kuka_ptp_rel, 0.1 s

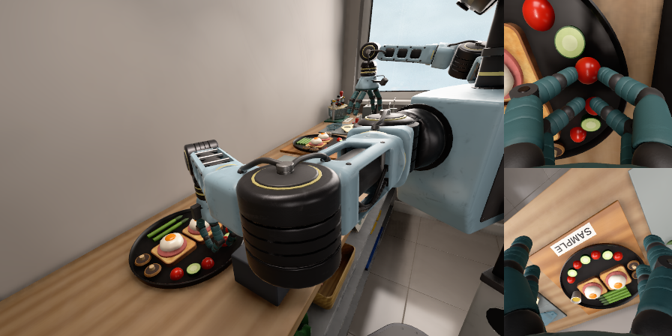R joints 117 31 -106 65 -69 99 122, 564 -215 219, 0 0 -100, 0 100 0, 112, tips 19 -66 131, 19 66 131, -19 66 131, -19 -66 131. L joints 86 122 -91 120 -90 85 -159, 254 520 37, -1 0 -100, -92 -38 1, 17, tips 19 16 131, 19 -17 131, -19 -11 129, -19 10 129. Torso joints 649. Base. Camera -210 573 418, 87 -30 -39, -35 -93 -8

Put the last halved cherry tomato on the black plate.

L: PTP_REL {A1 -0.29, A2 0.00, A3 -0.45, A4 0.01, A5 -0.23, A6 -0.68, A7 0.03}
L: GRIP(2.7)
